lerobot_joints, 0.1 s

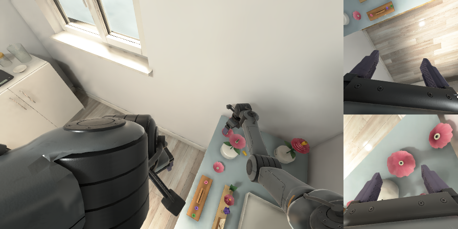R joints 19 21 40 50 -16 -78 151, 419 -616 878, -1 1 -100, 1 -100 -1, 89. L joints 152 3 -117 119 -37 44 -148, 319 -33 1363, 0 0 -100, 0 100 0, 94. Torso joints 714. Base. Camera 220 -38 1755, 47 -30 -83, -53 -85 0
{"right_j1.pos": 19.2, "right_j2.pos": 21.5, "right_j3.pos": 39.6, "right_j4.pos": 49.5, "right_j5.pos": -15.7, "right_j6.pos": -78.0, "right_j7.pos": 150.9, "right_grip.pos": 94, "left_j1.pos": 151.9, "left_j2.pos": 2.7, "left_j3.pos": -117.1, "left_j4.pos": 118.6, "left_j5.pos": -37.2, "left_j6.pos": 43.6, "left_j7.pos": -148.1, "left_grip.pos": 100, "t1.pos": 714.1, "forward.pos": 0.0, "left.pos": 0.0, "turn_left.pos": 0.0}

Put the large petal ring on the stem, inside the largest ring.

{"right_j1.pos": 19.4, "right_j2.pos": 21.6, "right_j3.pos": 39.0, "right_j4.pos": 47.6, "right_j5.pos": -14.5, "right_j6.pos": -75.8, "right_j7.pos": 151.1, "right_grip.pos": 94, "left_j1.pos": 151.9, "left_j2.pos": 2.7, "left_j3.pos": -117.1, "left_j4.pos": 118.5, "left_j5.pos": -37.2, "left_j6.pos": 43.7, "left_j7.pos": -148.1, "left_grip.pos": 100, "t1.pos": 714.2, "forward.pos": -0.1, "left.pos": -0.1, "turn_left.pos": 0.0}
